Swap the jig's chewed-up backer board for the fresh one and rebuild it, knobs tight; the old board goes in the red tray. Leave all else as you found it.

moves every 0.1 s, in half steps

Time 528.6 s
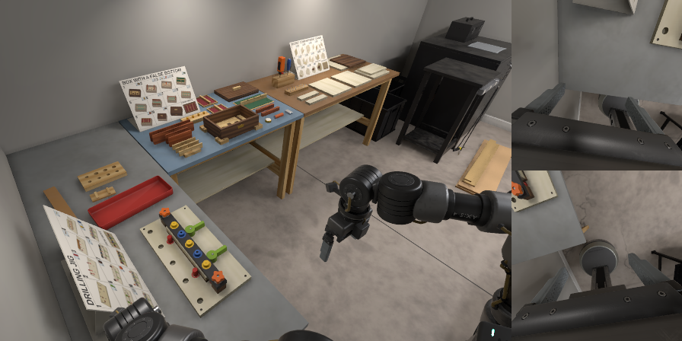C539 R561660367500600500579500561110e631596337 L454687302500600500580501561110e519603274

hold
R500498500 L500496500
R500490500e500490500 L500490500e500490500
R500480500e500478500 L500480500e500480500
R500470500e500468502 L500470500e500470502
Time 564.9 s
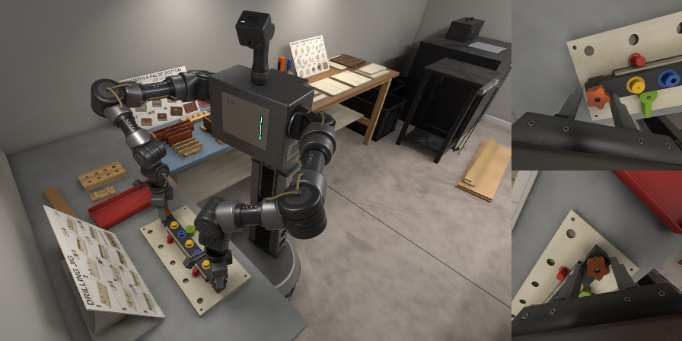C539 R419720445500600500502500600050e380615476 L478720377500600500484500599050e532624366

R500500502500608500500 L500498500500608500500
R500500500500608500500 L500498500500606500500
R502502500500608500500 L502500500500606500500e490480505
R500500500500608500500 L500500500500608500500
R500500500500606500500 L500500500500608500500
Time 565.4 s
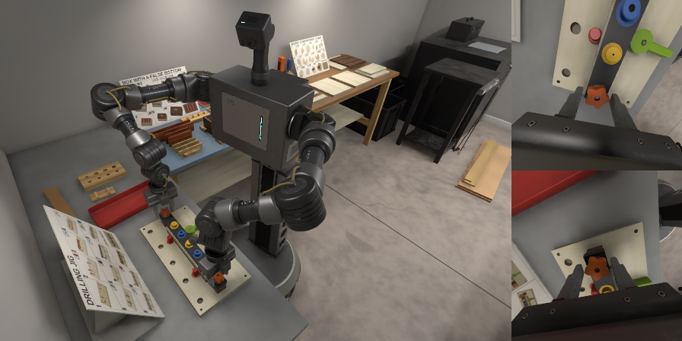C539 R419720445500600500586500552050e378619477 L478720377500600500575500566050e530619367

R500498500500608500500e498508502 L500500502500608500500
R500498500500606500500 L500500502500606500500
R500500500500608500500 L500498500500608500500e490478505
R500502502500608500500 L500500500500606500500
R500500500500606500500 L500500500500606500500e500496500
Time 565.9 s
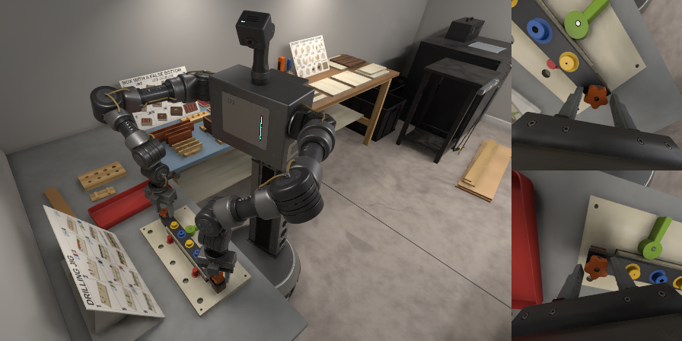C539 R419720445500600500589500454050e377622479 L478720377500600500596500471050e527614368

R500500500500606500500 L500500500500606502500
R502500500500606500500e502508500 L502500500500606502500e508506497
R502500500500608500500 L502498500498608500500
R500498500500608500500 L500500500498608500500
R500500502500606500500 L498498500500608500500e500502500
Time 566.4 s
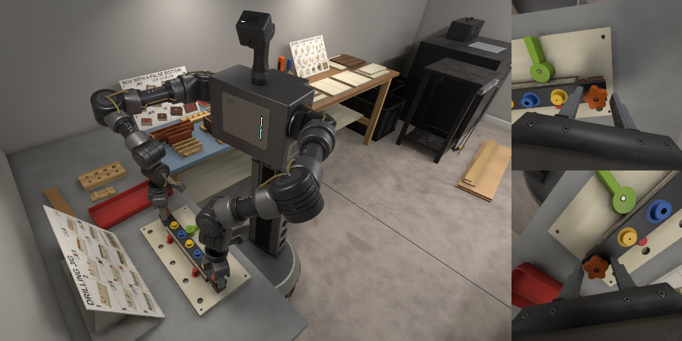C539 R419720445500600500509500400050e376625480 L478720377500600500527500404050e527613368

R500500502500608500500e504492494 L500500500500608500500e508508497
R500500500500606500500 L502500500500606500500
R502498498500608500500e502498498 L502500498500608500500e500498500
R500500500500608500500 L500500500500608500500
R498500500500606500500e500502500 L498500502500606500500e502506498
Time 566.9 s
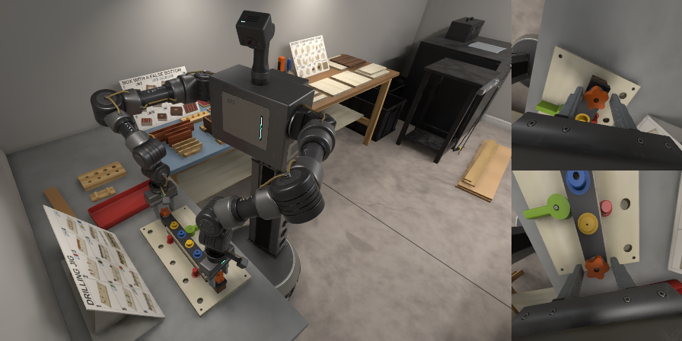C539 R419720445499600500421499439050e376625479 L479720377500600500433500426050e527614368

R500500500500608498500e502490496 L498498502500608500500e504508498
R502500500500608498500 L502500500500608500500e494490504
R502500500500604500500 L502500498500604500500
R500498502500574500500 L500498500500574500500
R498500502500532500500 L498500502500532500500
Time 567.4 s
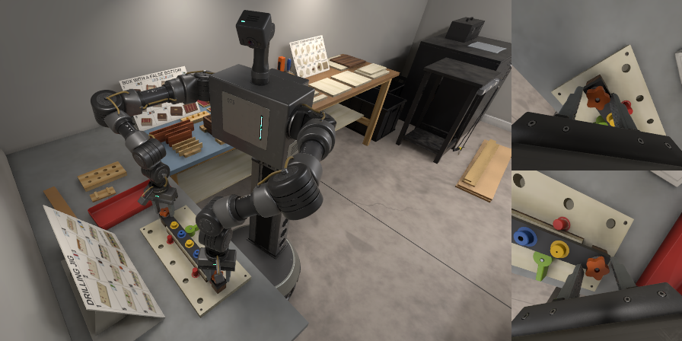C539 R419720445500600500403500526050e376626479 L478720377500600500400500508050e526612369

R500500500500508500500
L502500498
hold
hold
hold
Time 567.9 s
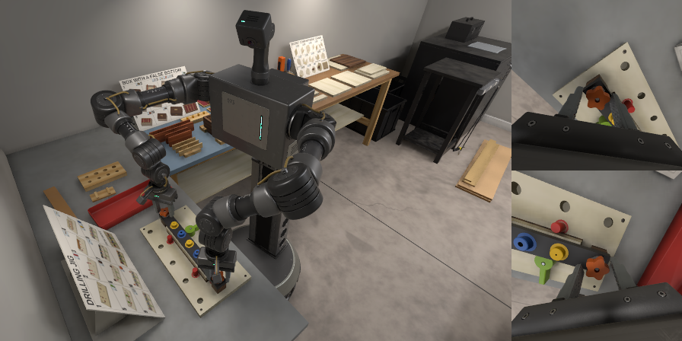C539 R419720445500600500404500529050e376626479 L478720377500600500401500511050e526612369

R498500502500500500460 L498500502500500500460
R498500500500500500460 L500500500500500500460
R500500500500500500460 L500500500500500500460
R498500500500500500490 L500500500500500500460
R498500500500500500490 L502500500500500500490
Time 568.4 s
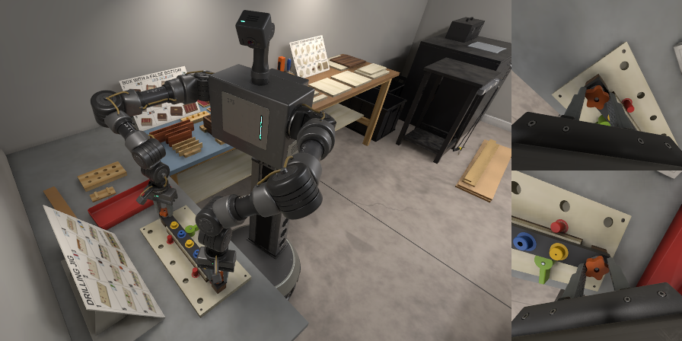C539 R419720445500600500404500529039e376626480 L478720377500600500401500511039e526612369

R498500500500500500490 L502500500500500500490
R498500500500486500500 L502500500500486500490
R498500500500446500500e504486496 L502500500500446500500
R498500500500410500500 L502498500500410500500
R498500500500394500500 L502498500500394500500
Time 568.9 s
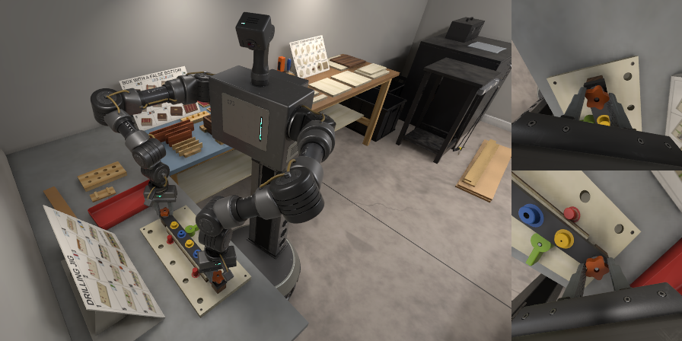C539 R419720445500600500401500483039e376624479 L478720377500600500406500465039e527614368

R498500500500392500500 L500498500500392500500
R498500500500392500500e504484494 L500498500500392500500e508514495
R500500500500392500500 L500500500500392500500
R500500500500392500500 L500500500500392500500
R500500500500390500500 L500500498502392500500
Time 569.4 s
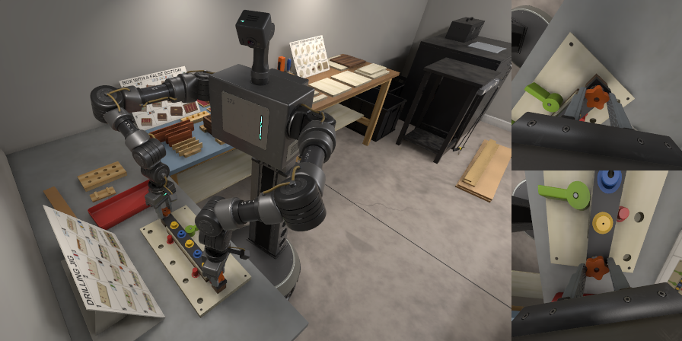C539 R419720445500600500462500407039e377621478 L478720378500600500480500402039e530619367

R500500500500392500500e506482494 L500498498502394500500e504514498
R500500500500394500500 L500498498500394500500
R500500500500392500500 L500498498500392500500
R500500500500392500500 L500498498502390500500
R500500500500392500500e506482494 L500498498502390500500
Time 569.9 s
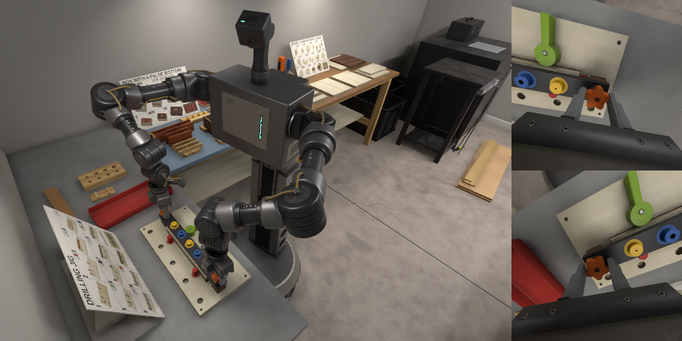C539 R419720445500600500558500418039e379617477 L478720378500600500572500431039e532624366

R500500500500392500500 L500498498500394500500
R500500500500390500500 L500498496500392500500e504512498
R500500500500392500500 L500500496500392500500e500496500
R498500500500394500500 L500500496500392500500e500492502
R498500500500394500500 L502500496500392500500
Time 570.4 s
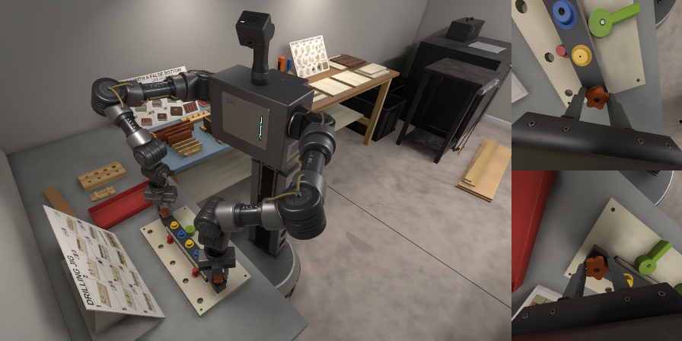C539 R419720445500600500600500496039e381613475 L478720378500600500599500515039e532626366

R498500500500394500500e496500504 L502500496500394500500e502502496
R498500500500392500500 L502498496500392500500e502494498
R498500500500392500500 L502498496500392500500
R498500500500394500500 L502498496500394500500e502498498
R498500500500394500500e496502504 L502498496500394500500e498488500
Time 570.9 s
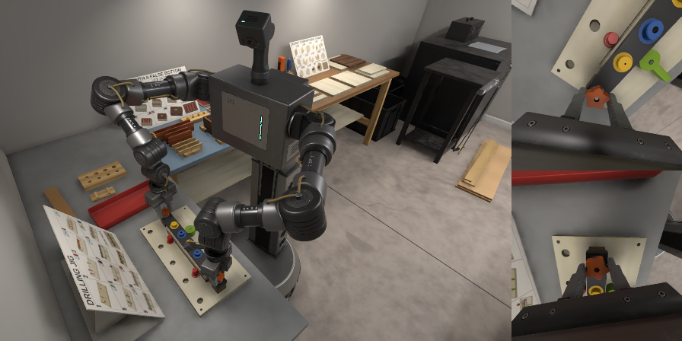C539 R419720445500600500556500583039e381611474 L478720378500600500541500591039e532627366

R498500500500392500500e491512507 L502498498500392500500
R498500500500392500500 L502498498500392500500e504498500
R498500500500394500500 L504498498500394500500e500492498
R498500500500394500500 L504500498500394500500
R498500500500406500500 L502500498500404500500
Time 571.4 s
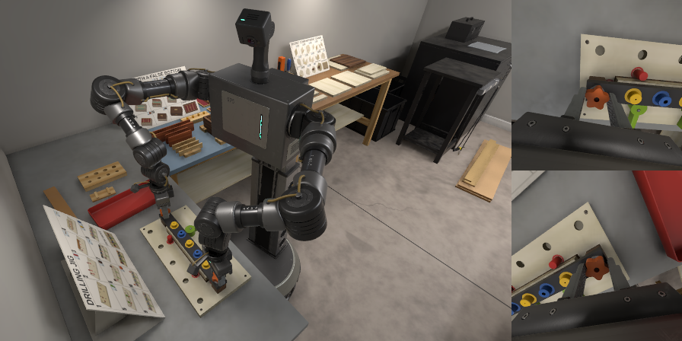C539 R419720445500600500452500588039e382611474 L478720378500600500437500578039e532626366

R498500500500446500500 L502500498500446500500
hold
L502500498500498500500
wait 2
L500500500500500500500
hold
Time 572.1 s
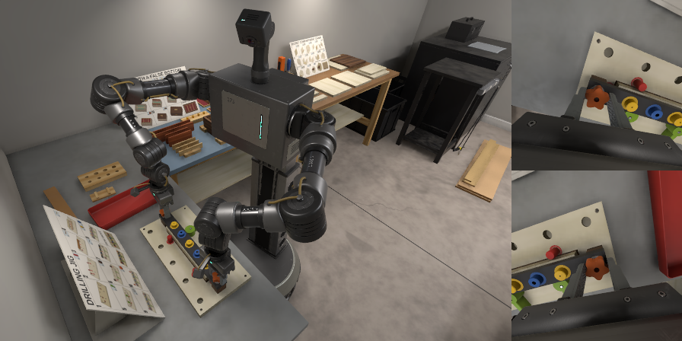C539 R419720445500600500439500579039e382610474 L478720378500600500426500567039e533628366

hold
hold
R498500500500500500511 L500500500500500500511
hold
hold
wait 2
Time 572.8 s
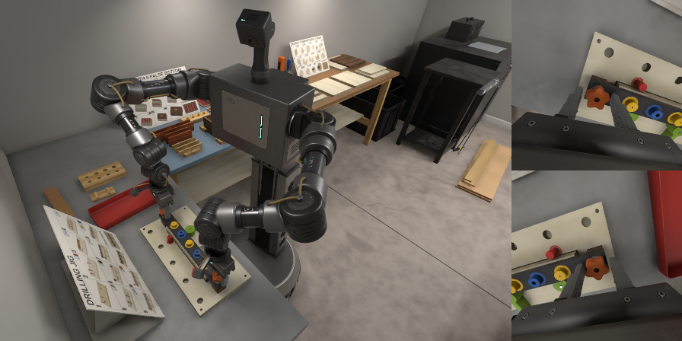C539 R419720445500600500439500579050e382610474 L478720377500600500426500567050e533628366

hold
R502500500500508500500 L500500500500508500500
R502498500500546500500 L502500500500546500500
R500498500500586500500 L502498500500586500500
R500500500500604500500 L502498500500604500500e496480500
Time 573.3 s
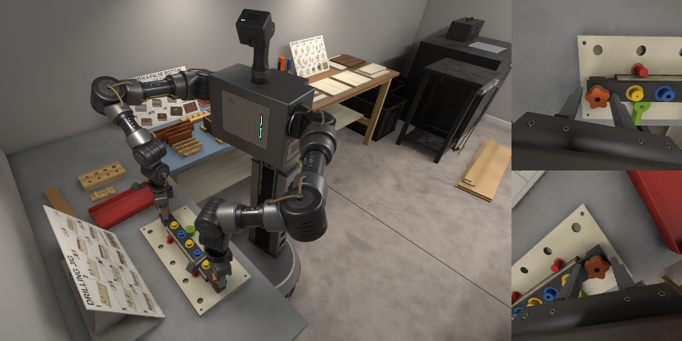C539 R419720445500600500478500598050e381612475 L478720377500600500461500592050e533627366

R500502500500606500500 L500500500500608500500
R500500500500606500500 L500500500500608500500
R500500502500608500500e494510506 L500500500500608500500
R502500500500606500500 L500500502498606500500
R500500500500608500500 L500498500498606500500e490476503
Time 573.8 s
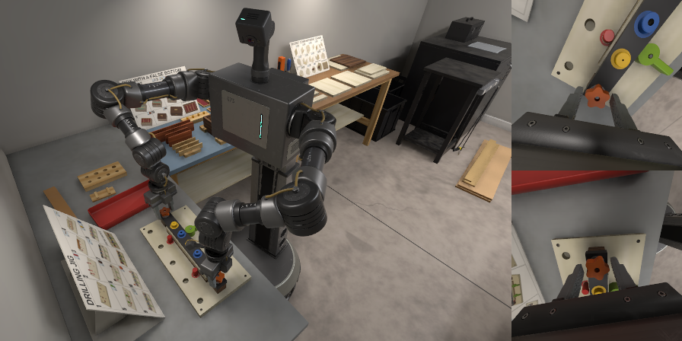C539 R419720445500600500571500571050e379615476 L478720378500600500557500582050e531622366

R500500500500608500500 L500498500500608500500
R500500502500606500500 L500500500500608500500
R500500500500608500500e496508504 L500500500500608500500
R500500500500606502500 L500500500500606500500
R502500500500608500500 L500498500500608500500e490478505
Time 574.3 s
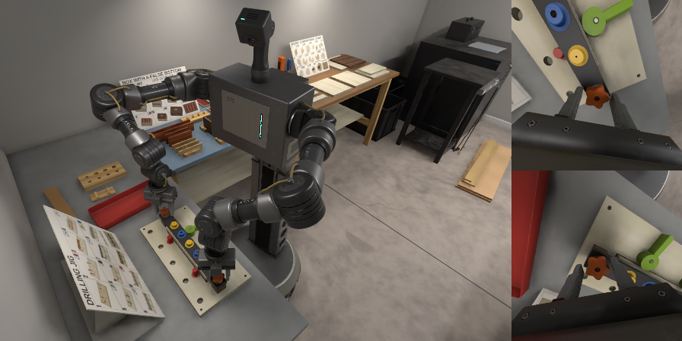C539 R419720445500600500597500478050e378619477 L478720377500600500600500495050e529617367

R502500500500608500500 L500500502500608500500
R500500502500608500500 L500500502500606500500
R500498500500606500500 L500498500500606500500e500496500
R500500500500608500500 L500500500500608502500
R500500500500606500500e498508502 L502500500500606502500e502498500
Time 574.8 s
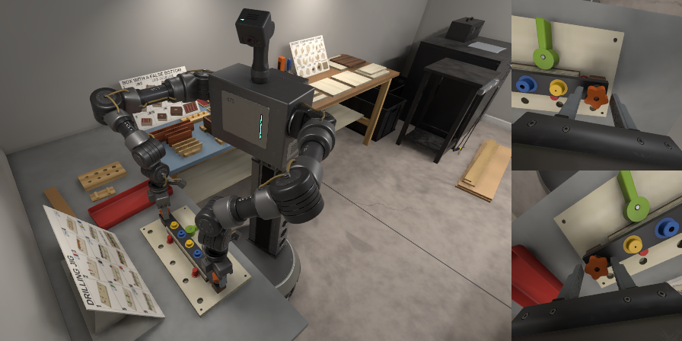C539 R419720445500600500533500406050e376623479 L478720377500600500549500413050e527614368

R500500500500608500500 L502500500500608500500e500500500
R500498500500608500500 L500500500498608500500
R500500500500608500500 L500500500498608500500e500502500
R500502502500606500500e502494496 L500498500500608500500e504508498
R500500500500606500500e502486496 L500500500500606500500
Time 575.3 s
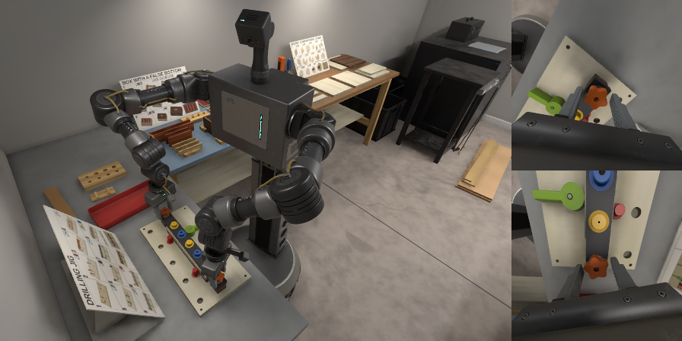C539 R418720445500600500438500422050e376625479 L478719377500600500452500412050e528614368

R502498498500608500500 L500500500500608500500e496496502
R502500500500608500500 L502500500500608500500
R498500502500606500500 L500498500500606500500
R500500502500608498500e496512506 L498500502500606500500
R500500500500600500500e502488496 L500500500500598500500
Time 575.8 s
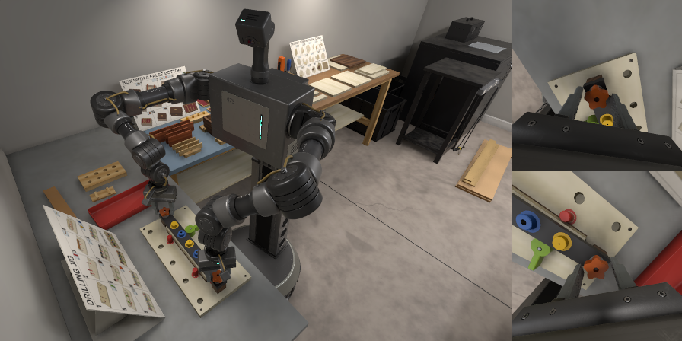C539 R419720445500600500401500511050e375627480 L478720378500600500400500493050e526611369

R500500500500562500500 L500500500500562500500
R500498500500522500500e502488498 L502498500500522500500
L502500500500504500500
R500500500 L500500500
hold
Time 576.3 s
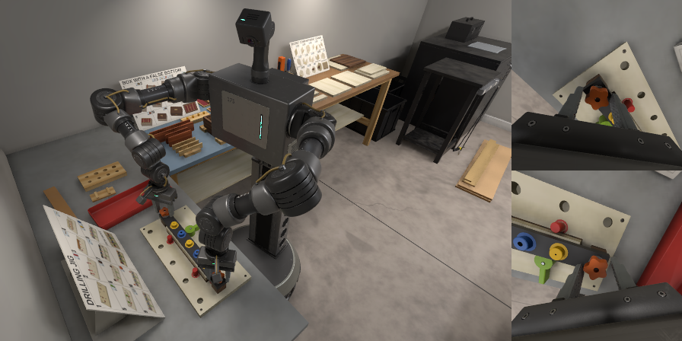C539 R419720445500600500404500529050e376624479 L478720377500600500401500512050e525610369

R500500500500500500460 L500500500500498500460
R500500500500500500460 L500500500500500500460
R500500500500500500460 L500500500500500500460
R498500502500500500490
R498500502500500500490 L502500500500500500460
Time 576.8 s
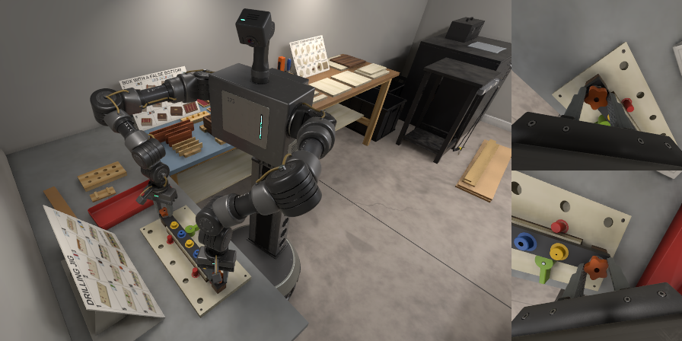C539 R419720445500600500404500529039e376624479 L478720377500600500401499511039e525610369

R498500502500500500490
R498500502500492500500 L502500500500492498500
R498500502500454500500 L502500500500454498500
R498500502500414502500 L502500500500414498500
R498500502500396502500e504484494 L502500500500396498500
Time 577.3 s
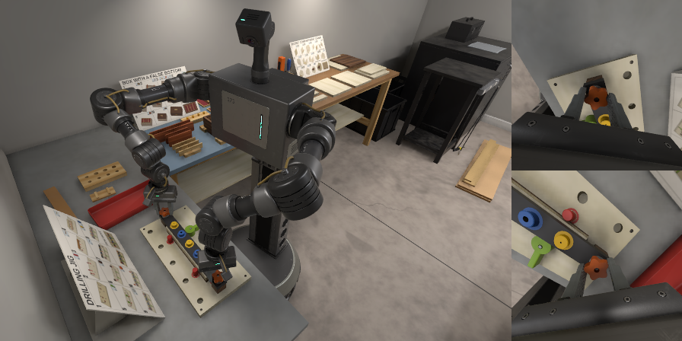C539 R419720445500600500401500487039e376624479 L478720377500600500405500469039e526612368

R498500502500392500500 L502500500500392500500
R498500500500392500500 L500500500500394500500
R498500500500390502500e507482492 L500500500502392500500
R498500500500392502500 L500500500502394500500
R498500500500392500500 L500500500502392500500e508514497
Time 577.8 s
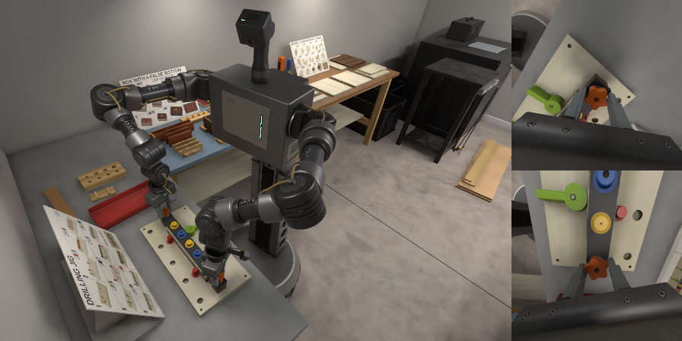C539 R419720445500600500458500409039e378619477 L478720378500600500475500403039e529618367

R498500500500392500500 L500500500502392500500
R498500500500392500500 L500500498502392500500
R498500500500392500500e509482493 L500500498502392500500
R498500500500392500500 L500500498502392500500
R498500500498392500500 L500500498502392500500
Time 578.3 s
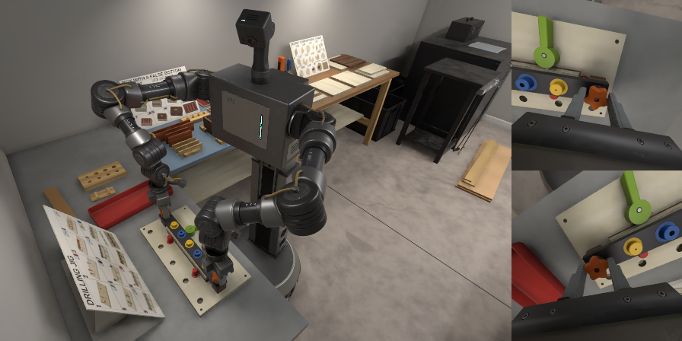C539 R419720445500600500546500411039e379616476 L478720378500600500561500421039e531622366

R498500500498392500500 L500500498502392500500e506512500
R498500500500394500500 L500500496500392500500
R498500500500394500500e506482494 L500500496500392500500
R498500500500392500500 L500500496500392500500
R498500500500390500500e496502504 L500500496500392500500e500498500
